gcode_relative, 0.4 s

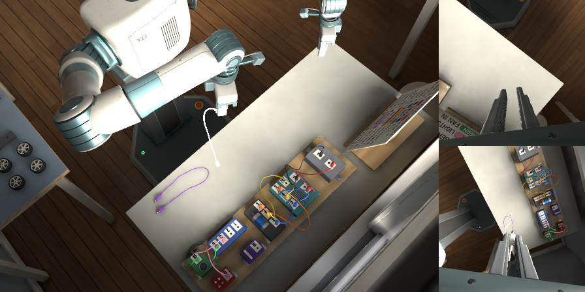R 486 -55 547, -5 -8 -100, 84 -54 0, 12. L 426 475 212, 0 0 -100, -71 71 0, 21. Base. Camera 937 -375 1589, -33 21 -92, 68 73 -7

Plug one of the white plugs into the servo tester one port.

T1 G91 G1 X-29.0 Y93.8 Z-2.8 A-1.2 B0.4 C11.1 S0.0
